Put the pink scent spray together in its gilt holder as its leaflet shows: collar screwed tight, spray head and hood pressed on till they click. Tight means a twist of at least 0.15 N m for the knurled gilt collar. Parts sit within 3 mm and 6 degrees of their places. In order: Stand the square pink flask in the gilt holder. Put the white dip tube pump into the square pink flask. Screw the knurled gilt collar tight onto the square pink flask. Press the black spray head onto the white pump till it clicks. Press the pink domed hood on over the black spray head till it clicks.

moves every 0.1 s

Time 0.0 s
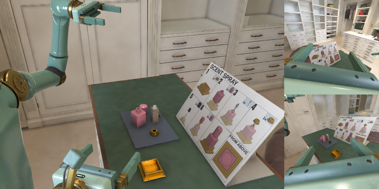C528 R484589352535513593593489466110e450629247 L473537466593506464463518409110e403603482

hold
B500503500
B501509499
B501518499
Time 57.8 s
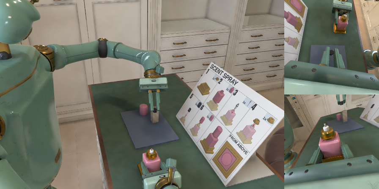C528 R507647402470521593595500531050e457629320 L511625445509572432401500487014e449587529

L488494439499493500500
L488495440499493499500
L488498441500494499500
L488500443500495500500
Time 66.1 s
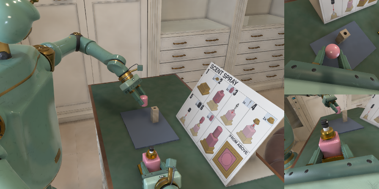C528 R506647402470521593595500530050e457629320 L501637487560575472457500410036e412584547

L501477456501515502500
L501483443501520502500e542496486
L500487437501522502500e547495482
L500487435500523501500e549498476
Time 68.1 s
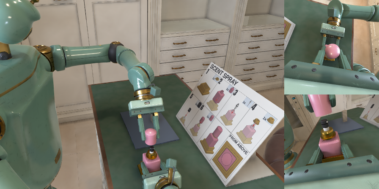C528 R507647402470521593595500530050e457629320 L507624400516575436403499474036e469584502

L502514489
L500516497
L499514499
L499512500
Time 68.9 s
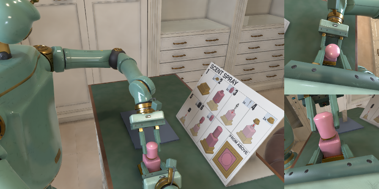C528 R507648402470521593595500530050e457629320 L508634397517575436403499474036e470590499

hold
hold
L501501500
L501499500
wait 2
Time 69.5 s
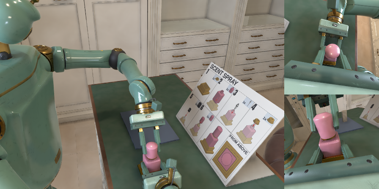C528 R507647402470521593595500530050e457629320 L508634397516575436403499474036e470590499

hold
R499499500500500500526 L500499500501500499526
hold
hold
R499500500
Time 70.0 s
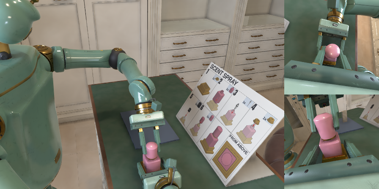C528 R507647402470521593595500530076e457629320 L508634397516575436403499474036e470590499

hold
hold
hold
hold
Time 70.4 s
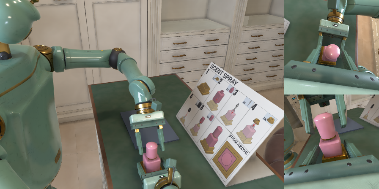C528 R507647402470521593595500530076e457629320 L508634397517575436403500474062e470590499

R501498494 L499494505
R504495484 L497484512
R507491475 L495475517
R508489470 L494470520
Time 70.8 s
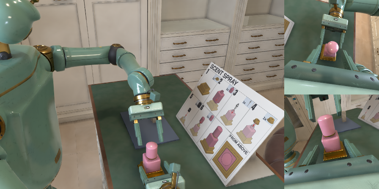C528 R509645394470521593595500530076e457627317 L507626403517575436403500474062e469586503

R508485469 L494467522
R508480471 L494464523
R507477476 L494466521
R505478483 L495473517
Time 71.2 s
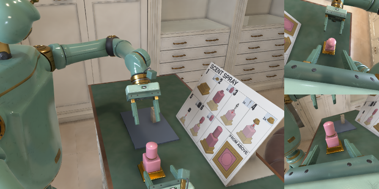C528 R513637383471521593595500530076e458621312 L504612412517575436403500474062e464579511

R503484490 L497481512
R501492496
hold
R499500500
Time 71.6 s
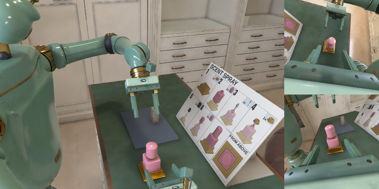C528 R513634381470521593595500530076e459619310 L504609414517575436403500474062e463577513

hold
hold
hold
hold
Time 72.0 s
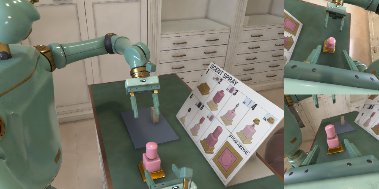C528 R513634381470521593595500530076e459619310 L504609414517575436403500474062e463577513

hold
hold
hold
hold
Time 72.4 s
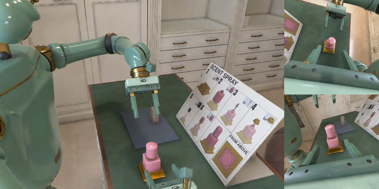C528 R513634381470521593595500530076e459619310 L504609414517575436403500474062e463577513

done
